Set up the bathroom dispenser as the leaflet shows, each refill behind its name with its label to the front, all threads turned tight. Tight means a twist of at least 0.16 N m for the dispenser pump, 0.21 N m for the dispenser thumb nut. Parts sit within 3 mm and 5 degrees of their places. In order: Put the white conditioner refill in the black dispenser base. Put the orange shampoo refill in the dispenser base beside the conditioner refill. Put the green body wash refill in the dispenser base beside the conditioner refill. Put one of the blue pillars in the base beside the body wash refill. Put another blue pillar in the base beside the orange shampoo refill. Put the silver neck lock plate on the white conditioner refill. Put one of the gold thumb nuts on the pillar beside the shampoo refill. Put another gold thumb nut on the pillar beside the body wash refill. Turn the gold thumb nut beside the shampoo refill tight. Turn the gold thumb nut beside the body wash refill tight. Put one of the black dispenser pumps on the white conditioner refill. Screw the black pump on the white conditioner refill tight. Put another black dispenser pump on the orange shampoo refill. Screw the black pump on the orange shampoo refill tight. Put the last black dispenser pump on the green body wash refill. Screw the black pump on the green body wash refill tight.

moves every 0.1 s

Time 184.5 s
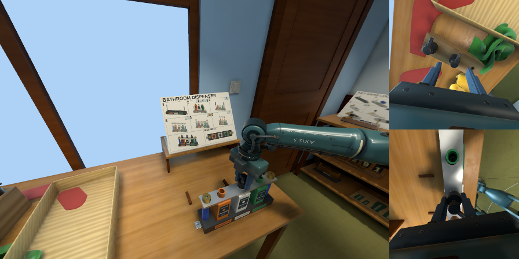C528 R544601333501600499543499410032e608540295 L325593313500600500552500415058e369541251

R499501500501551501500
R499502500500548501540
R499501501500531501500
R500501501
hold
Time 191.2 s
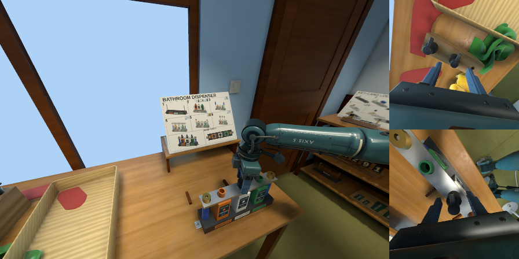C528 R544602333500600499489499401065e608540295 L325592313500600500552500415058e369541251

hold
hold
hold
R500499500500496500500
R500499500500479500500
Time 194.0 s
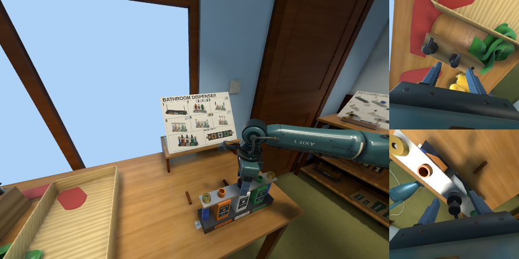C528 R544602333500600500520500598069e609542295 L325593313500600500552500415058e369541251

hold
R500500500500500500460
R500500500500500500460
R500500500500500500460
R500500500500500500462
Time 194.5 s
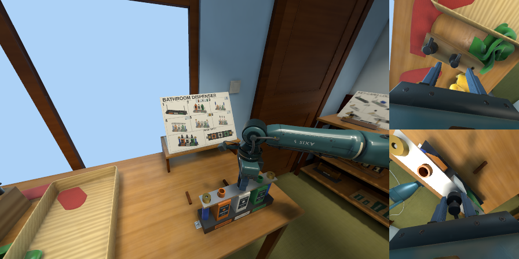C528 R544602333500600500520500598033e609542295 L325593313500600500552500415058e369541251

hold
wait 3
R500500500500521500500
R500500500501543500500
R500501500501552500500
R500501500500551500500
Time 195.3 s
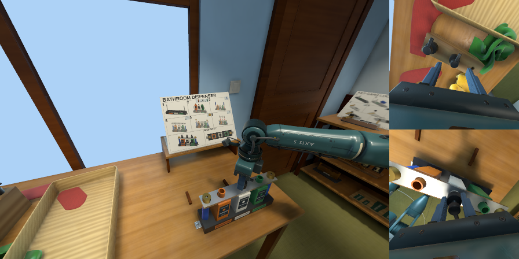C528 R544602333500600501564499577032e609542295 L325593313500600500552500415058e369541251

R500501500500551501500e501497499
R500501500501552500500
R500501500501552500500
R500501500500552500500
R500501500500552501500
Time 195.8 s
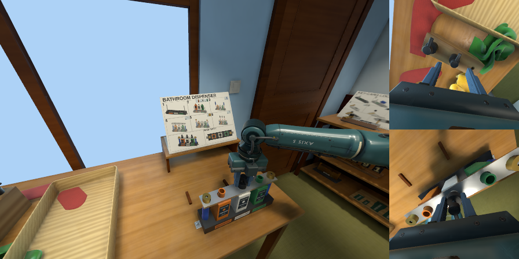C528 R544602333501600500600499493032e608541295 L325593313500600500552500415058e369541251

R500501499501552501500e501499499
R500501499501552501500
R499501500500552501500
R499501500500552501500e498498501
R499501500500552501500
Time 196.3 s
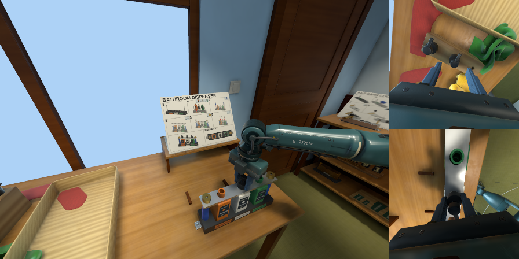C528 R544602333501600499552499414032e608541295 L325593313500600500552500415058e369541251

R499501499501551501500
R500501500500548501540
R500501500500531500500
hold
hold
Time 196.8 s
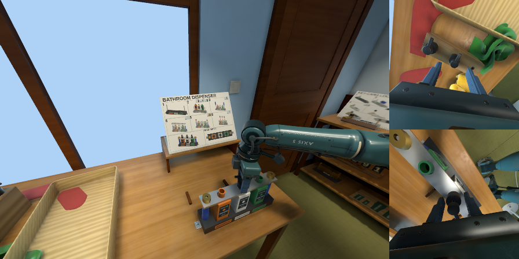C528 R544602332501600499489499401051e608541295 L325593313500600500552500415058e369541251

hold
hold
hold
hold
R500500500500497500500
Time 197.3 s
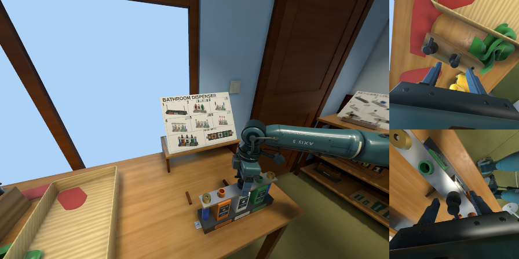C528 R544602332500600499489499401072e608541295 L325593313500600500552500415058e369541251

R500500500500478500500
R500500500500457500500e501498499
R500500500500447500500
R500500500500445500500
R500500500500445500500
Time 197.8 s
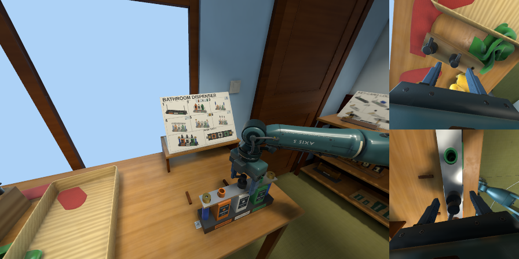C528 R544602333500600500557500418072e609541295 L325593313500600500552500415058e369541251

R500500500500445499500
R500500500500445499500e500498500
R500500500500445500500
R500500501500445500500
R500500500500445499500
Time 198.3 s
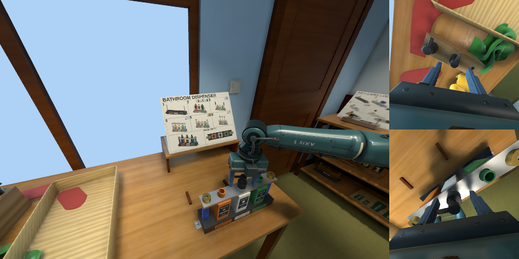C528 R544602333500600500600500505072e609541295 L325593313500600500552500415058e369541251

R500500500500445499500
R500500500499445499500e500498500
R500500500499445500500
R499500500500445500500
R500500500500445500500
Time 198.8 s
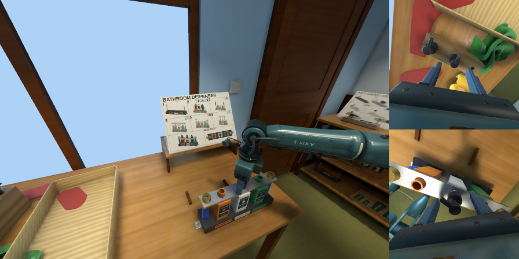C528 R544602333500600501548499587072e609542295 L325593313500600500552500415058e369541251

R500500500500448500500
R500500500500467500500
hold
hold
R500500500500500500460
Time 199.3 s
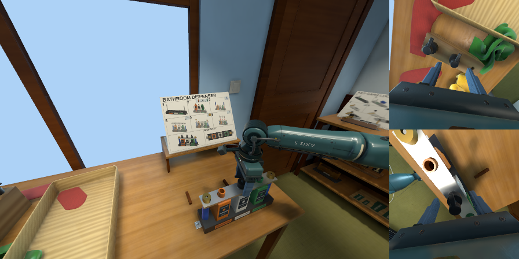C528 R544602333500600501501499600072e609543295 L325593313500600500552500415058e369541251

R500500500500500500460
R500500500500500500460
R500500500500500500460
R500500500500500500460
R500500500500501500460
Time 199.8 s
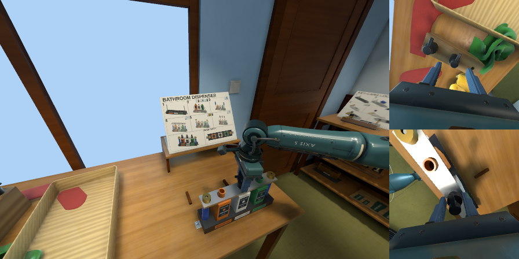C528 R544602333500600501500499600034e609543295 L325593313500600500552500415058e369541251

R500500500500501500466
R500500500500500500500
hold
hold
R500500500500522500500e498495501
R500500500500545500500
